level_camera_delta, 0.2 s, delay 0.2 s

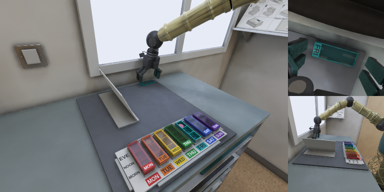R 40 356 765, -9 99 14, 85 0 53, 112. Base. Camera 398, 2 53 85, 100 -4 0

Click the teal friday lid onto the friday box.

R499503499 B500500500
